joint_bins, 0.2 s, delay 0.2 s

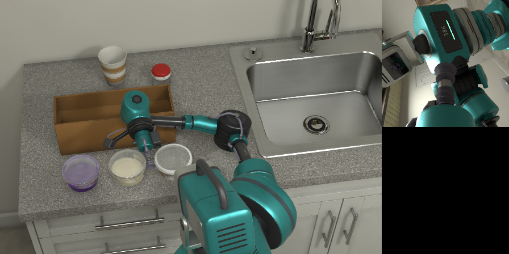R joints 99 48 -66 95 -21 100 16, 337 -119 201, -77 61 -22, 11 -21 -97, 40. Torso joints 392. Camera -336 626 1427, 40 -55 -73, -81 -59 0

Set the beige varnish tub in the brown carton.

153 128 104 127 86 120 108 255 128
